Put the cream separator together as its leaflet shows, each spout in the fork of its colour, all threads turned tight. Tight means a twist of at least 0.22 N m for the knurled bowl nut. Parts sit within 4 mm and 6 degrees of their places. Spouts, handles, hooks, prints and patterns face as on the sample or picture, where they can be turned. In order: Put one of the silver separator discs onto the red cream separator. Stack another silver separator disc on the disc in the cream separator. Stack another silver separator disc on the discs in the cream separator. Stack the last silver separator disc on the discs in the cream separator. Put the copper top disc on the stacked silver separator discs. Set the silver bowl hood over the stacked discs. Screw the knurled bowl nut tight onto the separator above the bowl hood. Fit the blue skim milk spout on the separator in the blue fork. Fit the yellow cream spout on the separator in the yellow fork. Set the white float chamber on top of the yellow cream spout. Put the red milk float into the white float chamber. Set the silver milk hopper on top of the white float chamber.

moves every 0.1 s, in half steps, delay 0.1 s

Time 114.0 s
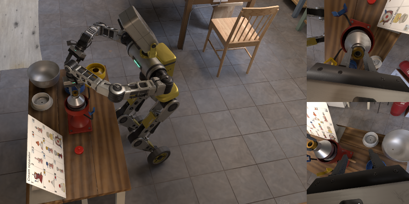C549 R397836598452574452430500571063e435825689 L415842548499600500404499471034e478798515

L500500500499544498500
L500500500499582498500
L500500500499600498500
L500500500500604500500
L500502500500604500500
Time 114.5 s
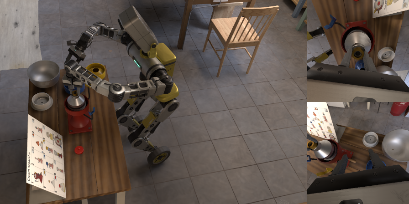C549 R397836598452574452430500571063e435825689 L415842548499600500405499531034e478798515

L500502500500604500500
L500502500498604501500
L500502500498604501500
L500502500498604501500
L500502500497604499500
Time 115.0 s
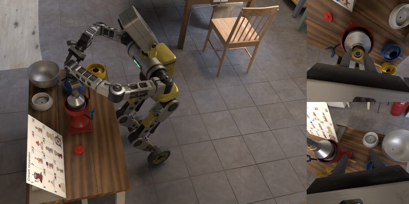C549 R397836598452574452430500571063e435825689 L415843548499600500472499596034e478799515

L502500499497604499500
L502500499497604499500
L502500499498604501500
L500500500498604501500
L500500500497604499500
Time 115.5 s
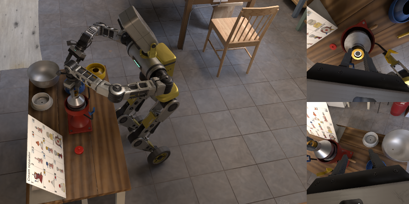C549 R397836598452574452430500571063e435825689 L415843548499600501563500577034e478799515

L500500500497604499500
L502500499498604501500
L502500499498604501500
L500500500498604501500
L500500500498606501500
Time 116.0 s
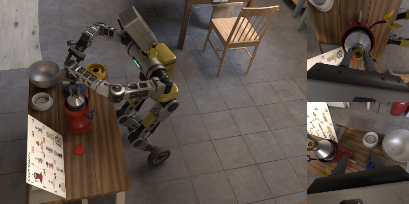C549 R397836598452574452430500571063e435825689 L415843548500600500600500501034e478799515

L500500500498606501500
L500500500500604500500
L500500500500604500500
L500500500500600500500
L500500500498580501500
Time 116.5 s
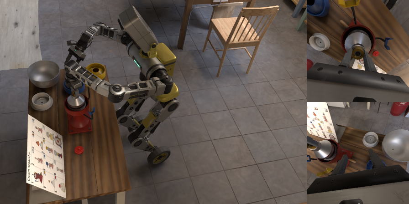C549 R397836598452574452430500571063e435825689 L415843548500600500549500413034e478799515

L500500500498558501500
L500500500500548500500
L500500500500546500500
L500500500500548500500
L502500499498548501500
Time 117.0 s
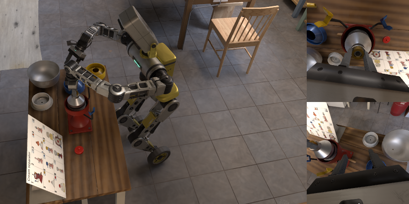C549 R397836598452574452430500571063e435825689 L415843548499600500499500400035e478799515

L500500500498536501500
L500500500500524500500
L500500500499518498500
L500500500500516500500
L500500500500516500500
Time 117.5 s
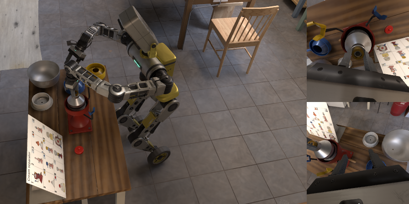C549 R397836598452574452430500571063e435825689 L415843548499600500473500404035e478799515

L500500500500514500500
L500500500500508500500
hold
hold
L500500500500500500518
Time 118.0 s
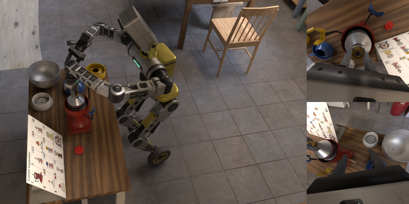C549 R397836598452574452430500571063e435825689 L415843548499600500464500407034e478799515

hold
hold
hold
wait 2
L500500500500470500500
L500500500500442500500
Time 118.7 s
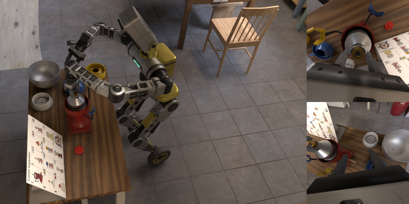C549 R397836598452574452430500571063e435825689 L415843548499600500472500404052e478799515

L500500500500432500500
L500500500500436500500
L500500500500460500500
L500500500500486500500
hold
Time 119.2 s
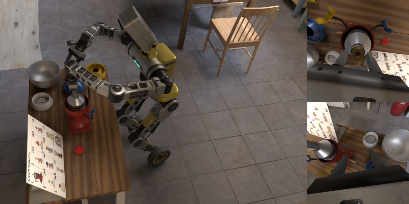C549 R397836598452574452430500571063e435825689 L415843548499600500516500401052e478799515

hold
L501500502500500500473
hold
L500500500
hold
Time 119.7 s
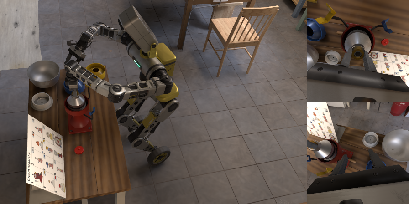C549 R397836598452574452430500571063e435825689 L415843548499600499516500401034e478799515

L500500500502508499500
L500500500500524500500
L500500500500536500500
L500500500500542500500
L500500500500534500500
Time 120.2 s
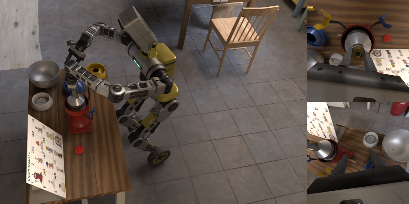C549 R397836598452574452430500571063e435825689 L415843548499600500494500400035e478799515

L500500500500518500500
hold
hold
L500500500500502500517
hold
hold
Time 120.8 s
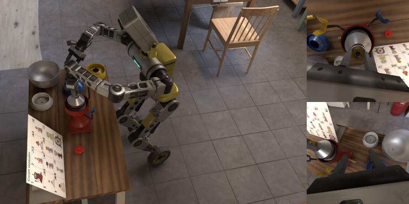C549 R397836598452574452430500571063e435825689 L415843548499600500486500401051e478799515

hold
hold
hold
R496500493502498499460 L500488500
R490500485502494499460 L502474499500498500500
R480498472502486499471 L506464498499496498500
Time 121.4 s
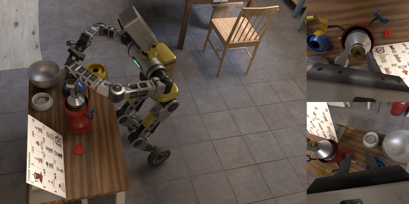C549 R396836597454574452428500570023e433826687 L415840548499600500486500401052e478798515

R471498462503478498500 L514462496501490497500
R463502453505472497500 L533470489500482496500
R459506450504466495500 L554480477500474493480e526484455
R459514457505464497500 L568490469501468490500e537482443
R461522468506464498500 L570500465500466488500e544480442
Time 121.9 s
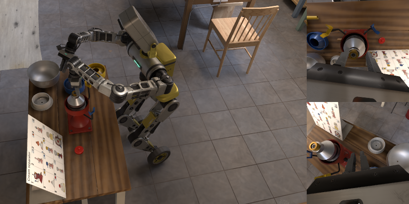C549 R386837585471578445412500547014e426830673 L426833544504600500505500400032e484793507

R467530481506464498500 L566508465501464487500e542486447
R474536493506464498500 L560512464502464489500e539504449
R481540500506464498500 L553516464502464489500e538510455
R486540509504464500500 L546520464504464488500e535516459
R492540514506464498500 L538520466505464490500e534514464
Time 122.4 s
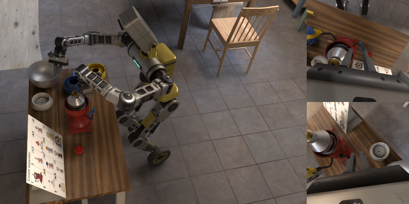C549 R380847583492581443401501515014e424832667 L441837534514599505538500408032e494793494

R495540518507464500500 L534522467505464490500
R498540520507464500500 L528524466505466490500
R501538521506464501500 L524524466506466491500
R502538522507464503500 L518526469506464491500
R504538526508464502500 L516528469508464490500
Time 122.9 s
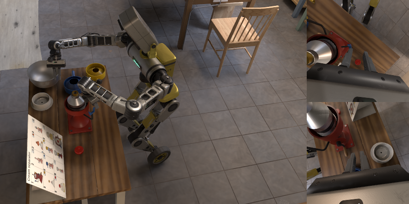C549 R379858589510585448402500481014e423833665 L448843525519597516567500425032e503798486

R503538527508464502500 L511528469509464492500
R505540527507464503500 L508528471508464495500
R507542529507464503500 L503528472508464495500
R509544532507464503500 L499530472508466495500
R508546535505464504500 L496530472508466495500
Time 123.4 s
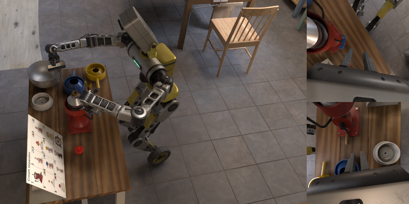C549 R381869596524588460414501449014e423834663 L450851517517594530588500452032e510804481

R510550539505466504500 L493530474510464496500
R511554540505466504500 L491530475510464496500
R513554539505466504500 L488532474511464498500
R511548533505472504500 L484534475511464498500
R508540528504480502500 L482534476511464498500
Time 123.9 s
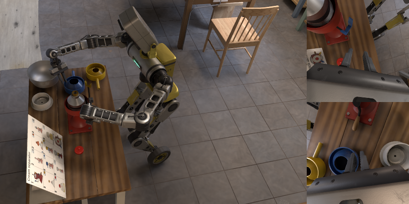C549 R384883606532591472433500426014e425836665 L447860510507590544599500484032e515810478

R505530518501486502500 L480534475512466500500
R504520510501492502500 L477536474510466501500
R501508502501496502500 L474538474510464501500
R500502500 L472540475511464502500
L468542475509464504500
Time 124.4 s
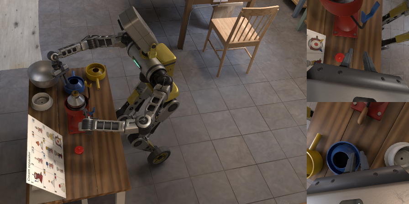C549 R385888609532591476439500421014e425837665 L441870503491585553598500517032e517817477

L464544473509464504500
L460546474509464504500
L457552473509464504500
L453554475509466506500
L453554478509468506500
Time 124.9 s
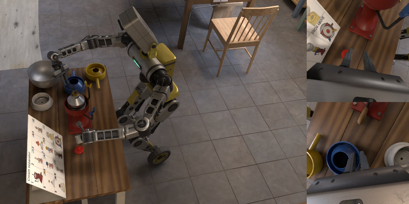C549 R385888609532591476439500421014e425837665 L429883496470579554587500549032e515825480

L460548482506472506500
L470542486505478504500
L480530491502486503500
L490518495501492502500
L497508499
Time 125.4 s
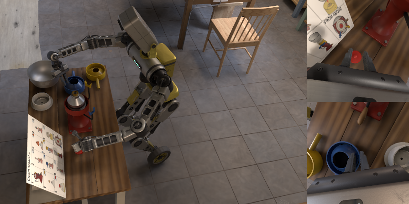C549 R385888609532591476439500421014e425837665 L422893493458576551577500563032e512831484

hold
hold
hold
R500510500
R499524498
R499540498
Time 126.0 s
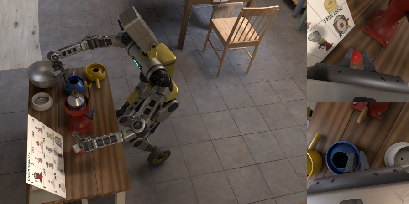C549 R385890609532591476439500421014e425838665 L422893493458576550577500564032e512832484

R497550499
R498548501
R500538500
R502526499
R500518500
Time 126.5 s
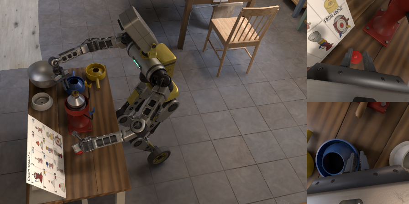C549 R385901609532591476439500421014e426841662 L422893493458576550577500564032e512832484

R500510500
hold
hold
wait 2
R498500501500500500486
hold
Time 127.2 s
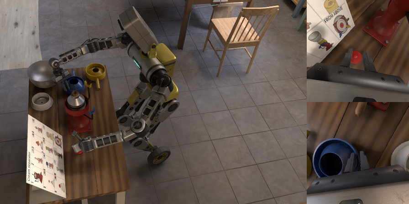C549 R385902609532591476439500421012e426842662 L422893493458576550577500564032e512832484

hold
hold
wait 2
R500488500
R500476500
R495462496500506500500
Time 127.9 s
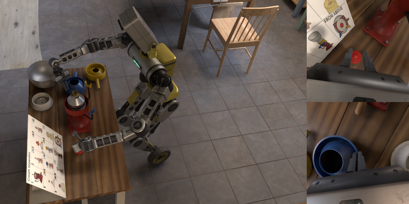C549 R384901609532591475439500421003e426841662 L422893493458576550577500564032e512832484

R490450492500512500500
R482436483501518497500
R474426478501524497500
R470418474502530499500
R468414473500534500500
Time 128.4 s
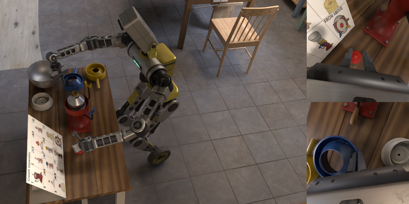C549 R380885605528591470427501432003e423835662 L422893493458576550577500564032e512832484

R470418472500534500500
R470424472500534500500
R471428473500534500500
R475434476502534499500
R476438477502534499500
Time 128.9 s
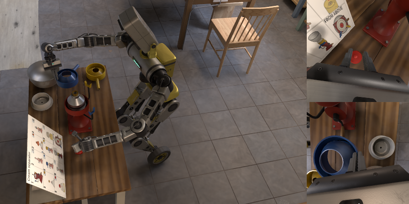C549 R371863597517591463409500459003e420828658 L422893493458576550577500564032e512832484

R478440476500534500500
R479444478500534500500
R482450478500532500500
R485458484500526500500e495488482
R489468486500520500500
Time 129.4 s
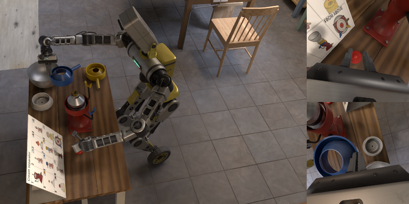C549 R366848591505591459401500489003e418822654 L422893493458576550577500564032e512831484

R494480490499514498500
R497488495500510500500
R499492498
hold
hold
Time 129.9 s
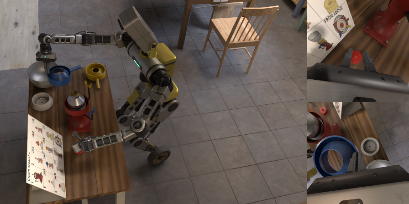C549 R364844590500591459400500499003e417821653 L422893493458576550577500564032e512831484

R500500500
R500500500501500497500
hold
hold
R498492497500504500500
R496484493500510500500
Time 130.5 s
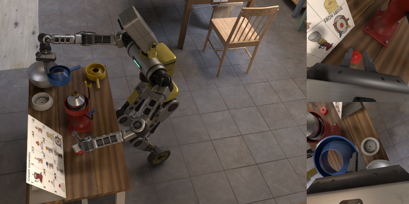C549 R364844590501591459400501499003e417821652 L422893493458576550577500564032e512831484

R493472488500518500500
R491462482499524498500
R488452477499532498500
R487448475500536500500
R492444472500538500500
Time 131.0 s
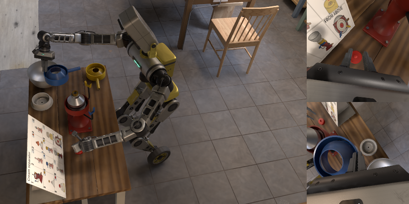C549 R361835585492591460402501522003e416816648 L422893493458576550577500564032e512831484

R495442470500538500500
R500442467500538500500
R506446465499538498500
R520452464499538498500
R531456464499538498500
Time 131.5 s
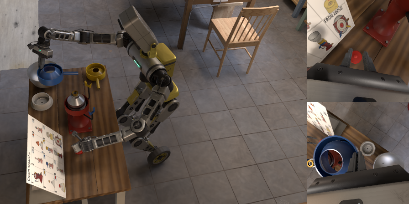C549 R361820576478591465416501555003e415808639 L422893493458576550577500564032e512831484

R549468465499538498500
R562480470499538498500
R574494475499538498500e499488503
R582502479499538498500e500478514
R593510486499540498500e501474516
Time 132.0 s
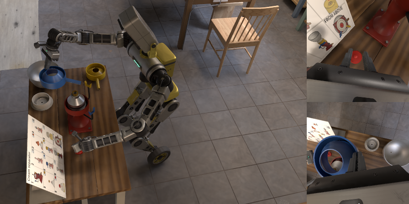C549 R377814568467591475441501581003e415804638 L422893493458576550577500564032e512831484

R598520490500538496500e501470513
R600524493500536496500e503462512
R599526496498534497500e505456504
R587530499498528497500e506464501
R569530501498522497500e506466498
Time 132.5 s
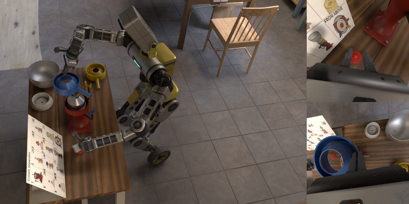C549 R403820565461591487471502596003e416795640 L422893493458576550577500564032e512831484

R543536501499516498500e504478500
R520542502499508498500e503486505
R506546501499504498500
R500546500499502498500
R500550500
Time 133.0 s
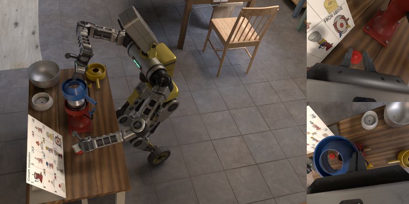C549 R411832566461591491482502598003e417793640 L422893493458576550577500564032e512831484

R500554500
R500556500
R500558500
R502554499
R502548499
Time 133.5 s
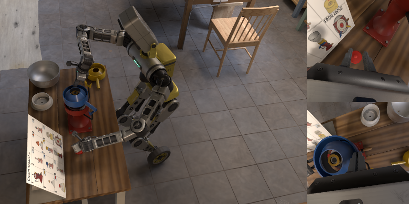C549 R411847566461592491482502598003e416801641 L422893493458576550577500564032e512831484

R500536500
R500522500
hold
R500502500
hold
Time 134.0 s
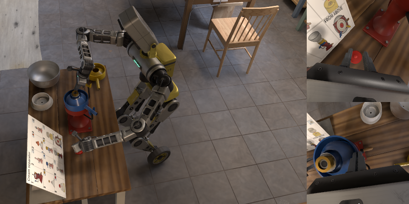C549 R411854566461592491481502598003e415804641 L422893493458576550577500564032e512831484

hold
hold
R497502499
hold
R497502499
R497502499500500500510
R497502499500500500509
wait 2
R499500498
R499488498
